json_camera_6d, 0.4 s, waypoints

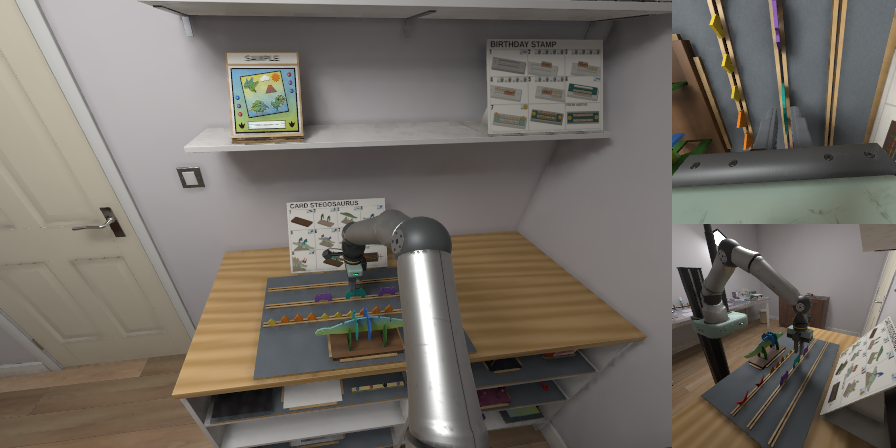R 57 218 926, 0 84 55, -12 -54 83, 15. Base. Camera 1603, 0 -84 -55
{"arm": {"position": [0.057, 0.218, 0.926], "rotation": [-0.993, 0.067, -0.094, -0.116, -0.545, 0.830], "gripper": 0.015}, "base": [0.000, 0.000, 0.000]}

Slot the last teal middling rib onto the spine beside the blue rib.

{"arm": {"position": [0.058, 0.246, 0.944], "rotation": [-0.993, 0.067, -0.095, -0.116, -0.544, 0.831], "gripper": 0.015}, "base": [0.000, 0.000, 0.000]}
